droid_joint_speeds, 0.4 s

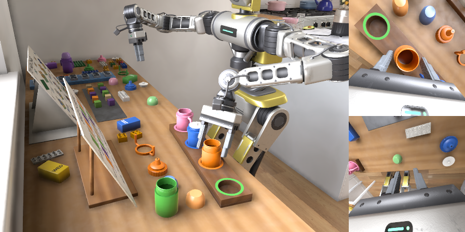R joints 73 65 -59 107 100 -102 41, 399 -276 192, -7 22 -97, 3 -97 -22, 34. L joints 85 85 -102 123 57 -69 75, 397 395 74, 35 20 -91, 48 -88 0, 73. Torso joints 388. Base. Camera 821 1077 543, -37 -83 -42, -92 40 1

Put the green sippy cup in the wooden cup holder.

[0.00, 0.00, 0.00, 0.00, 0.00, 0.00, 0.00, 0.69, 0.11, 0.09, 0.14, 0.17, 0.16, -0.22, -0.05, 0.33, 0.000, 0.000, 0.000, 0.000]
